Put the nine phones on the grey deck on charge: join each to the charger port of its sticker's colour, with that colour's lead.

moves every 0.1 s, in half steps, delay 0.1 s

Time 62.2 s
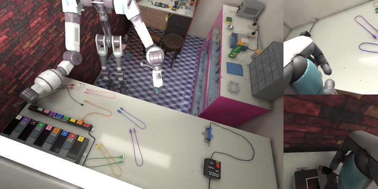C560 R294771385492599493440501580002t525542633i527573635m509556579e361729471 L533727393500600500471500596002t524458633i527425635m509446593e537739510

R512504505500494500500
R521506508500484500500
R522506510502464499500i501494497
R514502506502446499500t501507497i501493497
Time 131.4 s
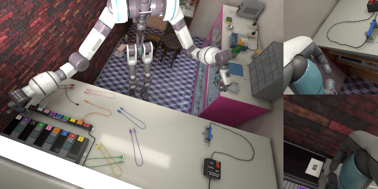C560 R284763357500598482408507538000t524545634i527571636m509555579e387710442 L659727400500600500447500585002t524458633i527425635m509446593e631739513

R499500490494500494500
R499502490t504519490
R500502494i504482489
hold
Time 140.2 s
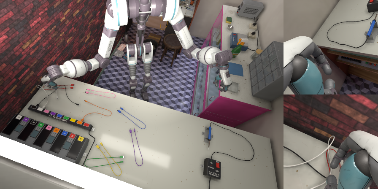C560 R322761413497599490408501539007t524538633i526577636m509554593e416755489 L659727400500600500447500585002t524458633i527425635m509446593e631739513

hold
B499501500
B492505500
B479512501
B466519502
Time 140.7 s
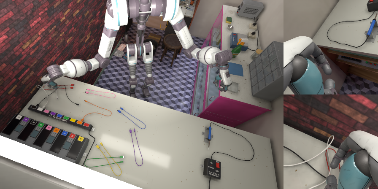C560 R323761415497600491408501539007t524538633i526577636m509554593e416754490 L659728401500600501447500585002t524458633i527425635m509446593e632739515

B460523502
B463522502
B474516501
B489507501
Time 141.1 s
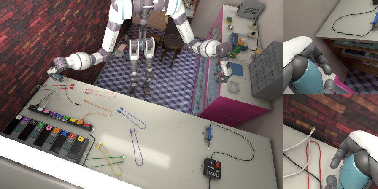C560 R330759434497599490408501539007t524538633i526577636m509554593e422754506 L667726422500600499446501584002t524458633i527425635m509446593e637739532

hold
hold
hold
hold
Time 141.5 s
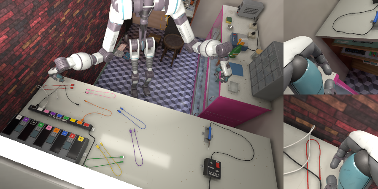C560 R330761432497600491408501538007t524538633i526577636m509554593e423754509 L666728421500600500446500584002t524458633i527425635m509446593e638739535

hold
hold
hold
hold
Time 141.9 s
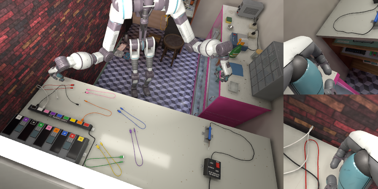C560 R330761433497599490408501538007t524538633i526577636m509554593e423754509 L667727422500600500446500584002t524458633i527425635m509446593e638739535

hold
R524496495500508500500t501499500i500502499
R550494487500518500500t500499500
R580494474500538500500
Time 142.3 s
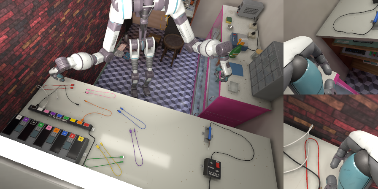C560 R333760432497599490409501542008t524538633i526578635m509554593e424755508 L666727422500600500446500584002t524458633i527425635m509446593e638739535

R600492465500554500500i500501500
R596494464500560500500e576490408
R581496471502558499500e601478385
R572496476501556498500e623462368
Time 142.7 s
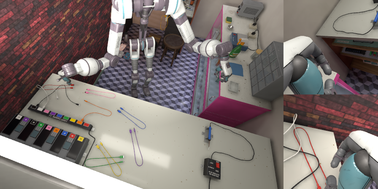C560 R352759426492599491431501573009t524537633i526580635m509554593e438754494 L667727422500600500446500584002t524458633i527425635m509446593e638739535

R576496475501560498500e630442364
R582502473502564499500e627424369
R587506469502566501500e619408376
R591510468504568499500e607396384
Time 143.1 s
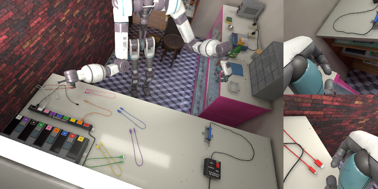C560 R368758421491599494469503595009t524537633i526580635m509554593e465743466 L667727422500600500446500584002t524458633i527425635m509446593e638739535

R598516466504572499500e596386391
R598524466504566499500e579394415
R585530470504550499500e557422447
R563532479502532499500e535454472
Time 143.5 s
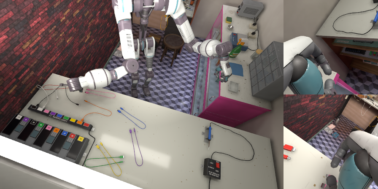C560 R388762414490599500517502599009t524537633i526580635m509554593e485721445 L667727422500600500446500584002t524458633i527425635m509446593e638739535

R542534487502518499500e520482492
R524522490500510500500
R510510497
R502504499499500498500
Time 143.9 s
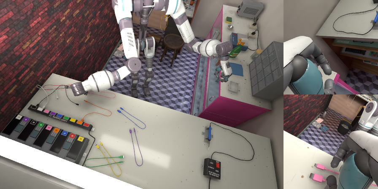C560 R396768412489599502530501596009t524537633i526580635m509554593e491715442 L667727422500600500446500584002t524458633i527425635m509446593e638739535

hold
hold
hold
R491512499
R483526499
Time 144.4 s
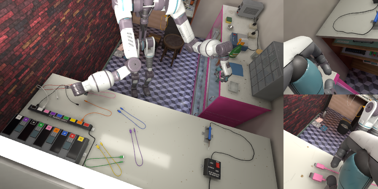C560 R396768412490599502529501596009t524537633i526580635m509554593e491715442 L667727422500600500446500584002t524458633i527425635m509446593e638739535

R481534500
R487532500
R494526500498498501500
R498518499
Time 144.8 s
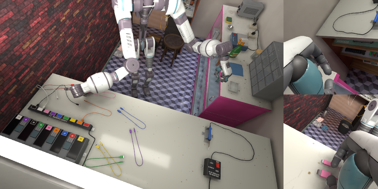C560 R393774411490599502529501596009t524537633i526580635m509554593e487717442 L666727422500600500446500584002t524458633i527425635m509446593e638739535

R500508492
R498504486
R495504485i499500501
R496504487
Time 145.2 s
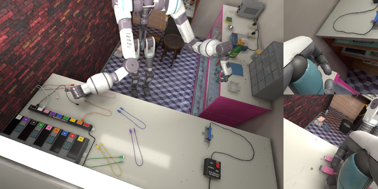C560 R393777410490599502529501596009t524537633i526580635m509554593e485717442 L667727422500600500446500584002t524458633i527425635m509446593e638739535

R500508494
R501510502500500500500
hold
hold
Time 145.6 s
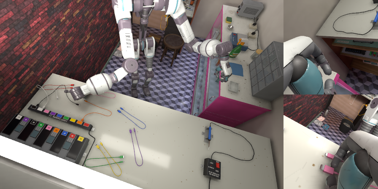C560 R393777409490599502529501596009t524537633i526579635m509554593e485717441 L667727422500600500446500584002t524458633i527425635m509446593e638739535

hold
R500508500
Rt500501500i500499501
R498508501i500500501
R496508501t501504499i501497499m500500498
Rt501509497i501493497m500499496
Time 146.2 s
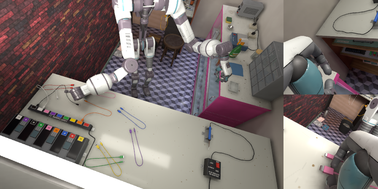C560 R393777409490599503529500596008t524538633i526578635m509554593e484717441 L667727422500600500446500584002t524458633i527425635m509446593e638739535

Rt501511496i502490496
R496508499i502491497m500500496
Rt500505498i501493498m500500496
Rm500500496
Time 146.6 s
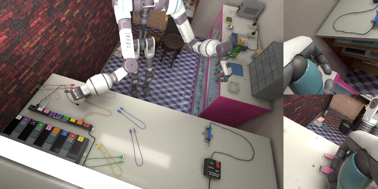C560 R392778409490599503529500596001t525544631i527575633m509554589e484717441 L667727422500600500446500584002t524458633i527425635m509446593e638739535

Rm500500496
Rt500502499i500496499m500500496
R498506499t500501500i500497500m500500496
Rm500501497
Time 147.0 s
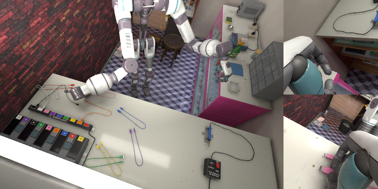C560 R392777409490599503529501596001t525544631i527575634m509554583e484717441 L667727422500600500446500584002t524458633i527425635m509446593e638739535

Rt501505499i501493498
R498504501t501508497i502491496m500501499
Rm500501499
R498502501t501510496i502489495
